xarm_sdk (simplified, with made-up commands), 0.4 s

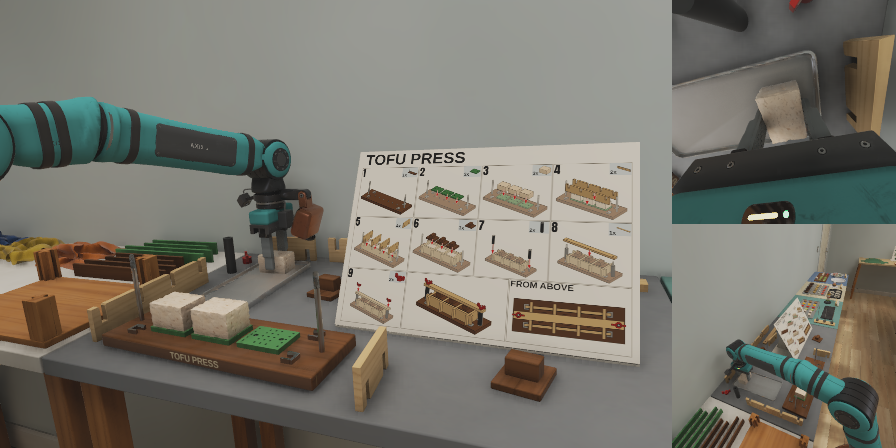R 849 17 877, 0 0 -100, 97 26 0, 46. Base. Camera 126 -773 1185, 75 63 -22, 63 -77 -7
arm.set_servo_cartesian([848.5, 17.2, 876.9, -179.9, 0.1, 105.2])
arm.set_gripper_position(356)
base.move(0.0, 0.0, 0.0)

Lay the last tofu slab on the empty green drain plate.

arm.set_servo_cartesian([823.3, -7.2, 903.8, -180.2, 0.1, 120.9])
arm.set_gripper_position(351)
base.move(0.0, -0.1, 0.0)
